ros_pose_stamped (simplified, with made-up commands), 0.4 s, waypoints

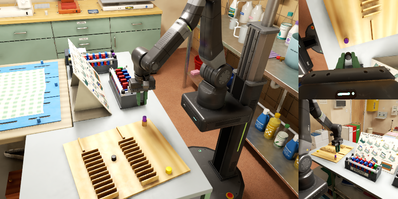R 450 27 962, 0 1 -100, 100 -3 0, 19. Base. Camera 730 931 1630, -27 -78 -57, -95 31 3
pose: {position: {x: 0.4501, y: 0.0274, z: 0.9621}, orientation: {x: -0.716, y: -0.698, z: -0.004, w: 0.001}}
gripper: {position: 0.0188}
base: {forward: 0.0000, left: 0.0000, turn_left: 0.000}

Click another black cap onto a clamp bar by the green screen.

pose: {position: {x: 0.4726, y: -0.1172, z: 0.9767}, orientation: {x: -0.734, y: -0.679, z: -0.001, w: 0.000}}
gripper: {position: 0.0000}
base: {forward: 0.0001, left: -0.0001, turn_left: 0.000}
